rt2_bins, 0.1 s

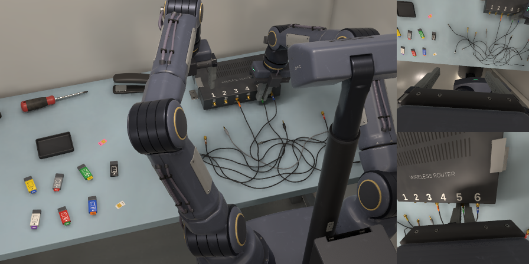R 604 -89 36, 0 22 -98, 0 -98 -22, 7. L 392 183 347, 0 0 -100, 0 -100 0, 110. Camera -687 410 1446, 64 -15 -75, -24 -97 -1

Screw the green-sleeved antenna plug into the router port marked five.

0 128 127 128 143 127 128 254 128 128 128 128 128 128 0
